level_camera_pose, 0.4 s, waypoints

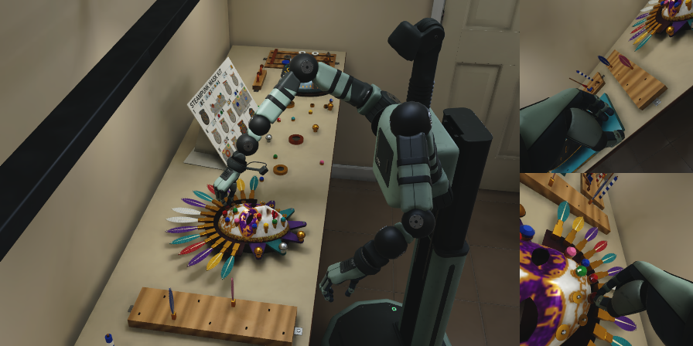R -122 1137 1394, -1 100 -1, -77 -2 -63, 0, tips 13 33 103, 14 45 104, 5 37 57, -8 35 51. L 173 1009 901, 0 100 0, 100 0 -8, 27, tips 13 -20 104, 18 -58 105, 3 -59 105, -10 -59 102. Base. Camera 1249, -1 59 81, 100 1 0
R470784599499600499423498437000t500500500i500500500m500500500r500500500 L543752475500600500600500492027t500500500i500500500m500500500r500500500 B500500500

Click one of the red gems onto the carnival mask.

R471779602499600500420499440019t500484501i498517501m500500504r500499504 L543752475500600500600500492026r500500501
